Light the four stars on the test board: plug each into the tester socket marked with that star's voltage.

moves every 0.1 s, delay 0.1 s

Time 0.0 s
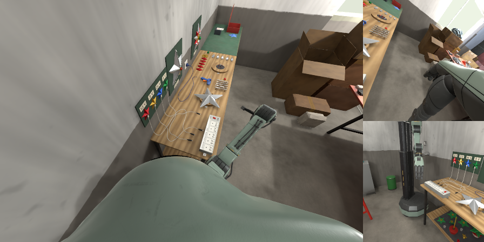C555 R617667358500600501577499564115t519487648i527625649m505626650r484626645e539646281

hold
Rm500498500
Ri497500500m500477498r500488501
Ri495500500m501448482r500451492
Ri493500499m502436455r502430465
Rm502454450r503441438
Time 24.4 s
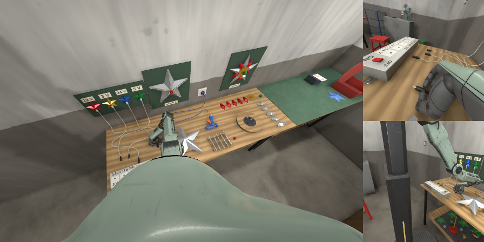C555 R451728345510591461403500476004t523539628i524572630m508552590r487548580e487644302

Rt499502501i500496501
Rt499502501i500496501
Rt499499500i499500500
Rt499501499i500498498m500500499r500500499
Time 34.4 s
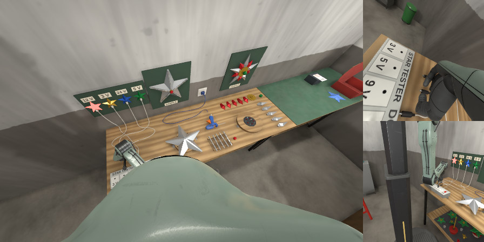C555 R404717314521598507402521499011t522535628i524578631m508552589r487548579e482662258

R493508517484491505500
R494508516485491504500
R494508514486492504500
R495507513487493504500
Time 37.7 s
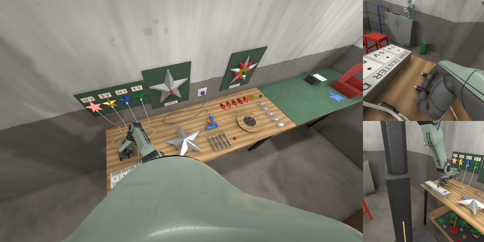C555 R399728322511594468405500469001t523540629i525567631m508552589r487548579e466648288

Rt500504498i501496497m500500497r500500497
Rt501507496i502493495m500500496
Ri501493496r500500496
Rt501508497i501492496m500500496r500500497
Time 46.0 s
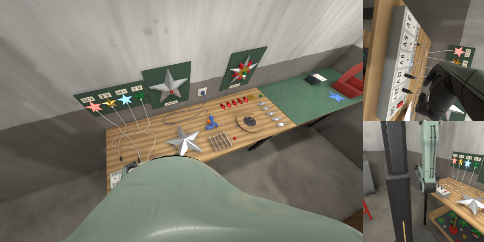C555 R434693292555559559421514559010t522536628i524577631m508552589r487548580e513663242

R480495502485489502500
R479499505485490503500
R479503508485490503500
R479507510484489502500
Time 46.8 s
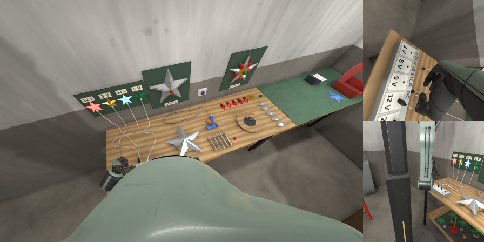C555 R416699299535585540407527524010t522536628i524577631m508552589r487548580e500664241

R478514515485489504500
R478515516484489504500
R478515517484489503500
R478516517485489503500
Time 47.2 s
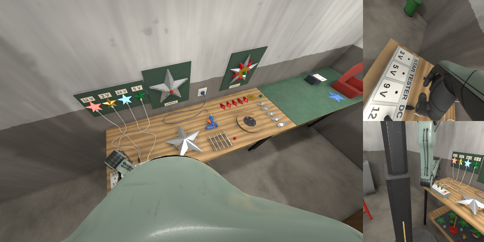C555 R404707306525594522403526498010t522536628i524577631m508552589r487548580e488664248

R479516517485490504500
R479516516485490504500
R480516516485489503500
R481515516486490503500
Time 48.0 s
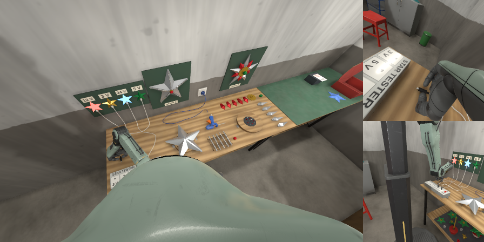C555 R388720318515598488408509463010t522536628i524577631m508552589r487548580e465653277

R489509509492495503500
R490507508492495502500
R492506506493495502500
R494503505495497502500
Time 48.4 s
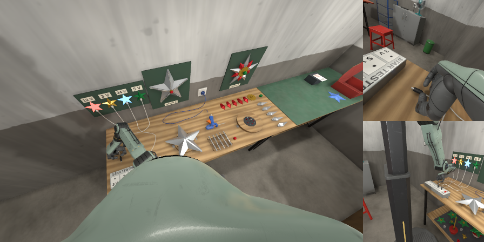C555 R384723320513597477410502456010t522536628i524577631m508552589r487548580e456643289

R497502502496498501500
R499500501
hold
hold
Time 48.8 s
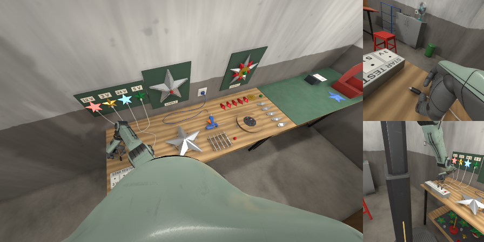C555 R383723321513596475411500454010t522536628i524577631m508552589r487548580e453639293

hold
hold
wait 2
R502503497
R503507493
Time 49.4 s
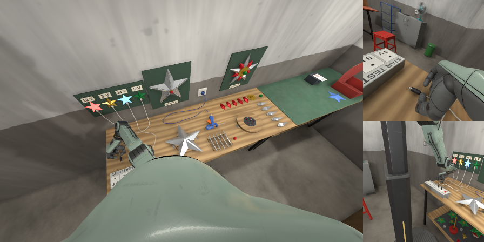C555 R384724320513596475411500454010t522536628i524577631m508552589r487548580e454639292

R503511492500501501500
R503512494
R502510496
R501507499
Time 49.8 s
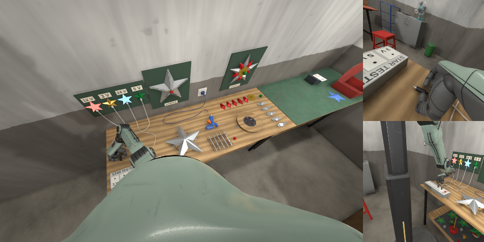C555 R384728317512596475411500455010t522536628i524577631m508552589r487548580e455641290

hold
hold
Rt499500501
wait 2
Rt499502500i500497500
Rt499504500i500495500
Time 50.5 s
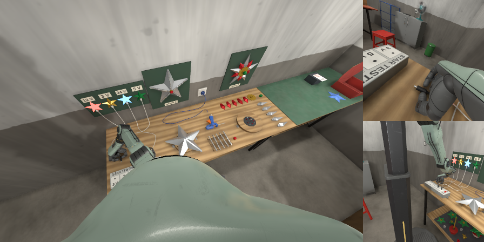C555 R384728318512596475411500455009t523536628i524577630m508552589r487548580e454641291

hold
Ri501495500
R500502499i501495500
Ri501495500
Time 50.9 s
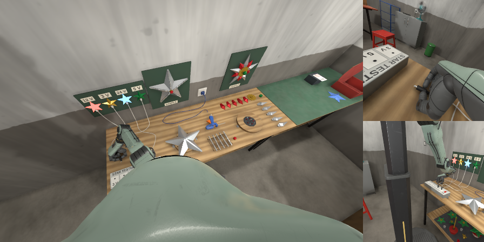C555 R384729318512596475411500455002t522540628i525570630m508552589r487548580e454641291

Rt500502501i500495500
Rt500499500i500499499
Rt500503499i500497498m500500497r500501497
Rt500507497i501494496m500500496r500500496
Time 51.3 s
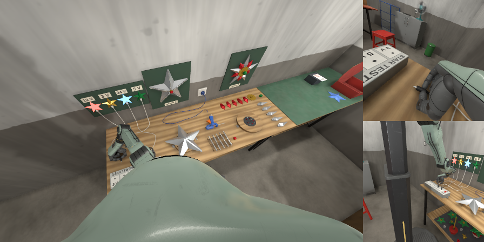C555 R384729318512596475411500455001t522540628i525568630m508552589r487548580e454641291

R501501499t501507497
R501499499t501508498i502493497m500500496r500500497
R500496499501500499500t501508498m500500496r500500497
R499493499503501499500t501505499i501495498m500500496r500500497
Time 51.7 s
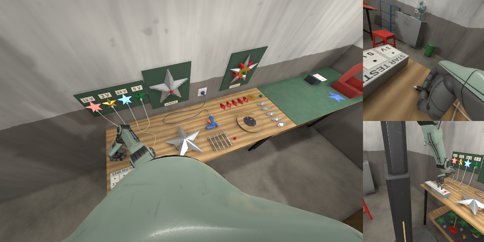C555 R385728317512596475411500455000t522541627i525567630m508553584r487549575e455642290

R500491498505502500500t500502500i499497499m500500496r500501497
R501490495508503500500t501502499m500500496r500501497
R502489494510503500500t501504498i501496498m500500496r500501497
R503489492511504500500t501505497i501495497m500501497r500501497
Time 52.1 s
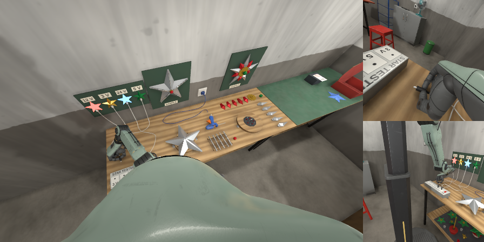C555 R385724316512598485409505459000t522541628i524567631m508553579r487549571e461650280

R504488491512505500500t501506498i501494497
R504487490513506500500t501507497i501493496m500501499r500501498
R505486489515507500500r500501498
R505486487517507500500t501508497i502492496
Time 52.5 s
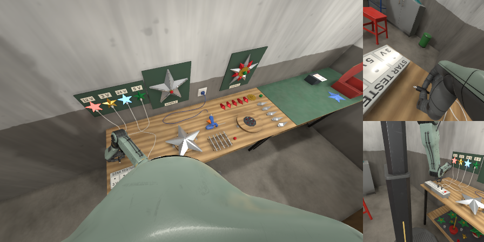C555 R387718313511599506405512470000t522541628i525567630m508554576r487551568e471658266

R506487486518507500500t501509497i502491496
R506488486517507500500
R506489487517507500500
R506490487518507500500
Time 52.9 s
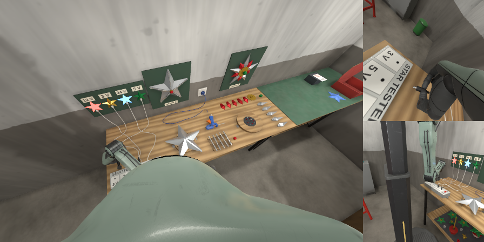C555 R389713309513595527403518483000t522542628i525567631m508554576r487551567e481662253

R507490487518507501500
R507491486517507501500
R508492486517507501500
R508493487518506501500
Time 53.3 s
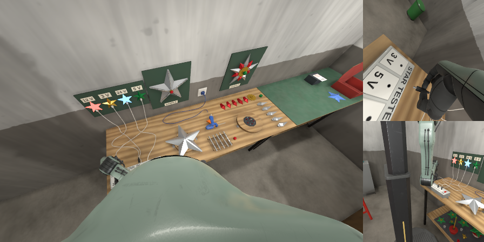C555 R392708304516585550402519499000t522542628i525567631m508554576r487551567e491664244

R508494487518506500500
R508496487518507500500
R508497487518506501500
R508497487518506501500
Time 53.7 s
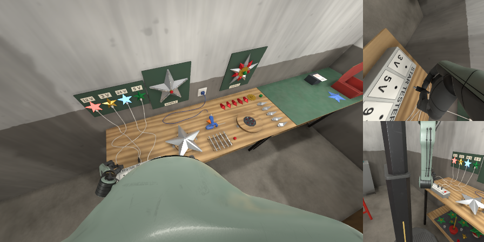C555 R396705298521567571402515515000t522542628i525567631m508554576r487551567e498664242

R509498487518506501500
R508498487518506501500
R508498487518506502500
R508499488518506502500
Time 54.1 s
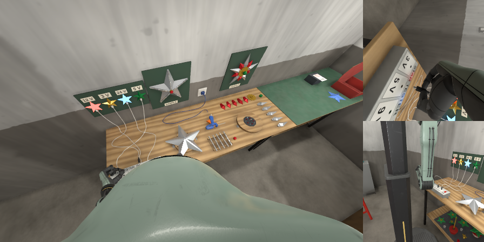C555 R400703293527546584404507527000t522542628i525567631m508554576r487551567e500664242

R508500489517506501500
R506502490514504502500
R504507492510503502500
R503510496506502501500
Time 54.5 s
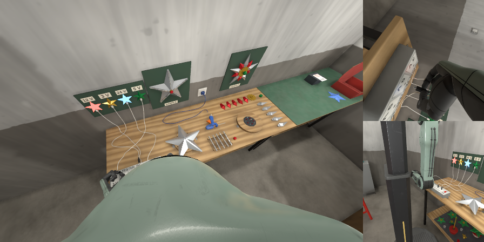C555 R403703289531530590406498533000t522542628i525567631m508554576r487551567e497664242

R501510498503501500500
R501508500t502507496i500493496r500501500
Rt502505498i500496498m500500499
Rt502504498
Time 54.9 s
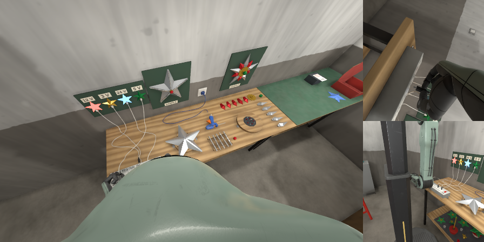C555 R404706288532526591406496534000t523542628i525567631m508554576r487552567e496664241

Rm500500501r500500501
hold
Rr500499501
hold
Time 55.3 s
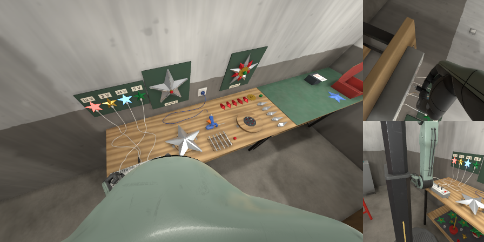C555 R404706288532526591406496534000t523541628i525567631m508554577r487552568e496664241

hold
R499502500
R499505501m500500499
R499506501
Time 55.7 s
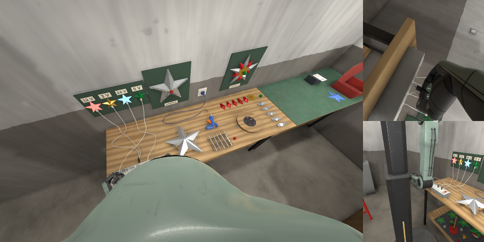C555 R403707288532526591406496534000t523541628i525567631m508554577r487551568e495664241

R500506500r500501499
R500505500
R501505500
Rt501505498i501495497
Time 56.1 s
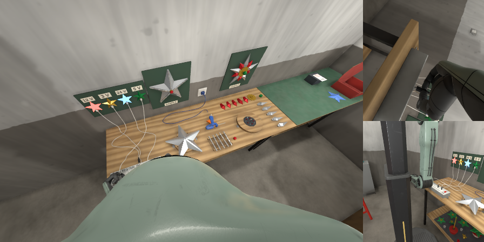C555 R403709289532526591406496534000t522541628i525567631m508554576r487552567e494664241

Rt501506498i501494497
Rt501507497i501493496
Rt502508497i502492496
Rt502509496i502491495
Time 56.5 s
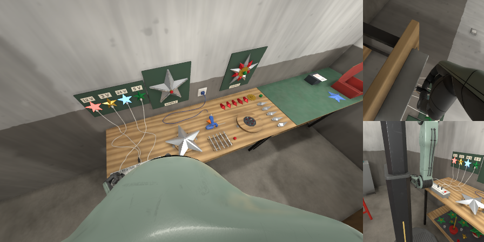C555 R403709289532526591406496534000t522542628i525567631m508554576r487552567e494664241

Rt503510496i502490495
hold
Rt502511495
hold
R500502500t503515492i503485491m500500501r500499501
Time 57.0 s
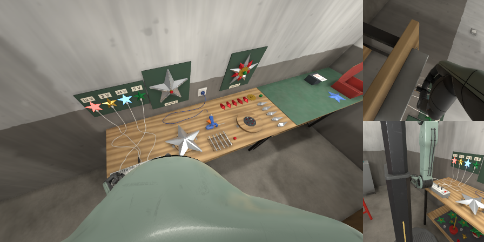C555 R403709289532526591406496534000t522542628i525567631m508554576r487552567e494664241

R500503500t504523487i504479486
R501505501t505525486i505477485
R501508501t505525485i505477484
R501510501m500500499r500500499
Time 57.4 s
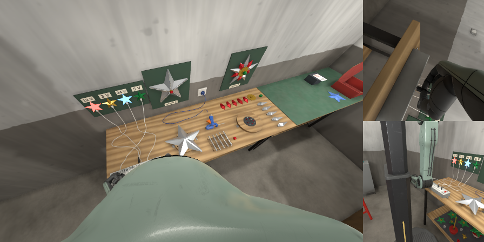C555 R403711289532526591406496534000t521543628i525566631m508554577r487551568e494664241

R502510501
R502511502
hold
Rt506524486r500501500
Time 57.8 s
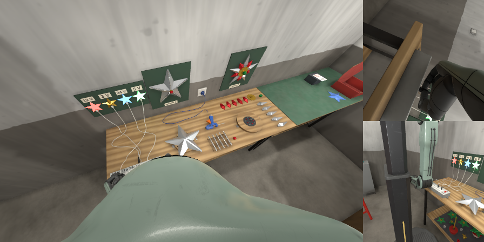C555 R403712289532527591406495534000t519543628i525567631m508554576r487552567e493664242

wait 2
R501507502t504515493i503485491
R501506502t501503499i501497499
R500503502t500499500i500501500
R500500501
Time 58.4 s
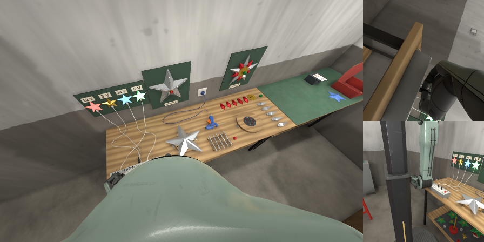C555 R403712288532527591406496534000t518541628i525567631m508554576r487552567e494664241

R499496499t501499500
R498494497i500501500
R497491494499500500500t500497500i499504500
R497490492497500500500t502492500i499509500m500499506r500498505
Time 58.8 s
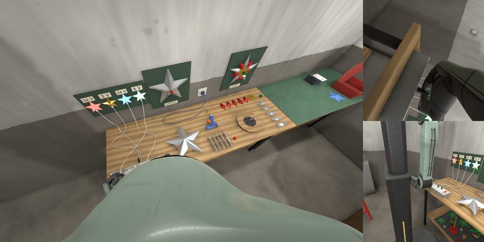C555 R403709287532527591406496534002t519540628i525569631m508554576r487552567e494664241

R496486491494499501500t503493500m500498509r500496508
R495482492489498501500t503497500m500498509r500497508
R495480496485498501500t502501500i500502499m499500507r500499506
R495480500483497502500m499501505r500500504
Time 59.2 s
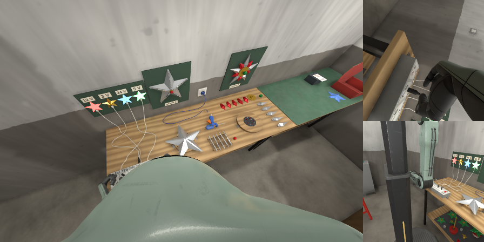C555 R400702283529544585405501532010t522535628i524577631m508552587r487548577e497664242

R495482505483496502500r500500503
R495484510483496502500r500500502
R496486515483497502500
R496489518482497502500
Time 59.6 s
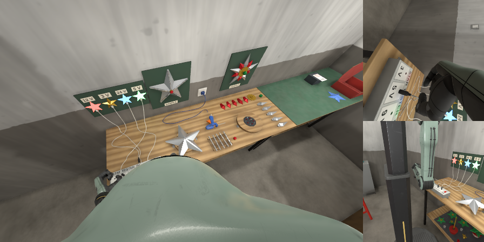C555 R398696288523566571403506525011t522535628i524578630m507553589r487548579e500664242

R496491521483496503500
R496493523483496504500
R496495525483496504500
R497496526483496504500
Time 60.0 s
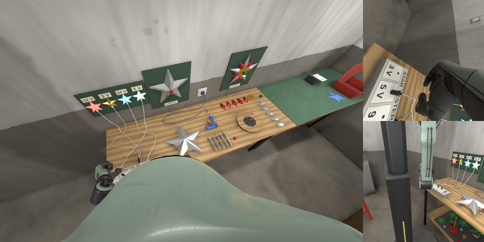C555 R396694296516582555402507519011t522535628i524578630m507553589r487548579e497664242

R498499526483495504500
R498500526483495504500
R499502527483495504500
R501504527483495503500
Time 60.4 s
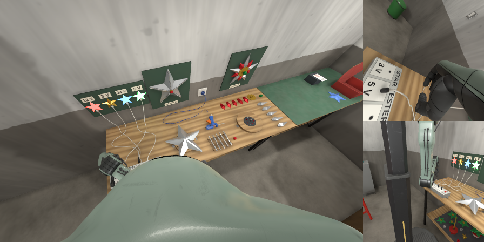C555 R395695307508594533401505509011t522535628i524578630m507553589r487548579e490664246

R503507526483495503500
R504509524483495503500
R507512522484494502500
R510514520484493502500
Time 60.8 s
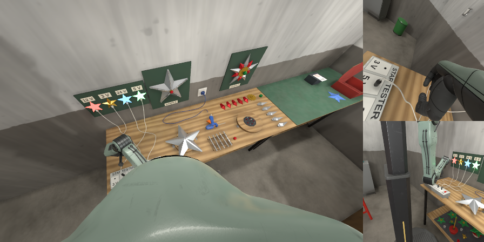C555 R397700318502600506400502498011t522535628i524578630m507553589r487548579e483662257

R514518517484493501500
R518522513484492500500
R522527508485491499500
R526531504487490498500
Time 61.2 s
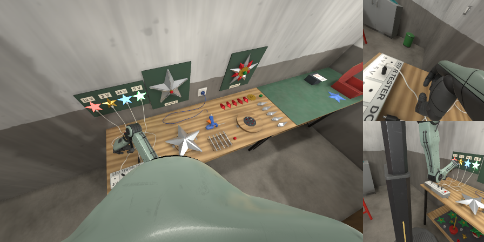C555 R404709321502599485401500487011t522535628i524578630m507553589r487548579e480659268

R528532498488490497500
R528531494489491497500
R522523493491493497500
R515514495494495498500
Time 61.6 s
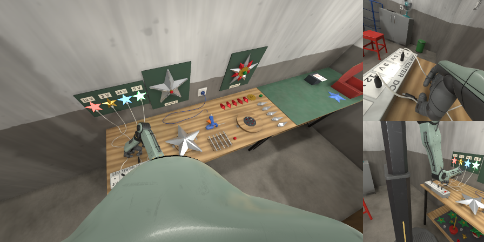C555 R416721319508595469404500473011t522535628i524578630m507553589r487548579e480657275

R507507498
hold
hold
R500499500500499500500
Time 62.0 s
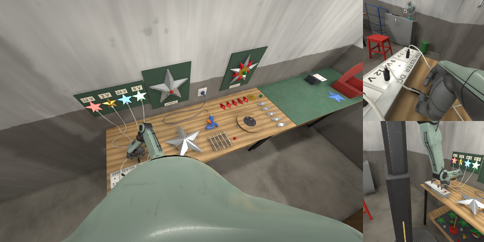C555 R418723318510594467404500472011t522535628i524578630m507553589r487548579e480657276

hold
R500500500500500500500
hold
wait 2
R501503496
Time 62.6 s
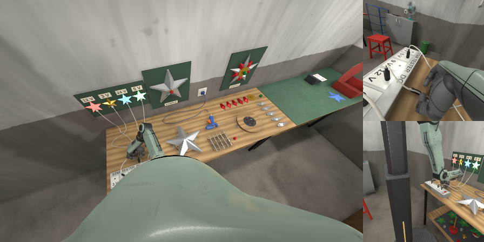C555 R418723318510594467404500471011t522535628i524578630m507553589r487548579e479657276

R502507493
R503511492
R503512493
R501510496
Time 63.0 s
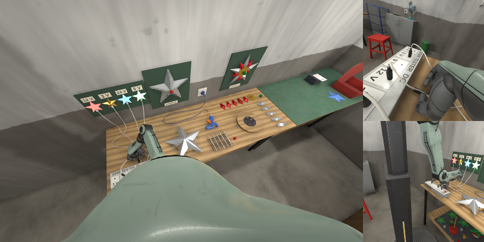C555 R419727315510594467404500471011t522535628i524578630m507553589r487548579e481658273

R500507499
hold
R500502500t499500501
hold
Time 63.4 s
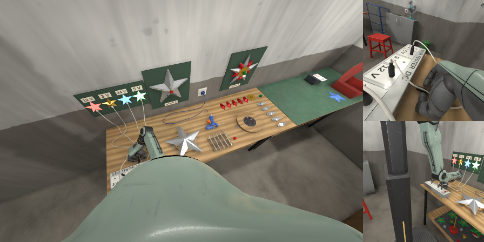C555 R419729315510594467404500471010t523536628i524577630m507553589r487548579e480658274

Rt500503500i500497500m500500499r500500499
Rt500506498i500495498m501500496r500500496
Rt500507498i501494498
Rt500504499m500500496r500500496
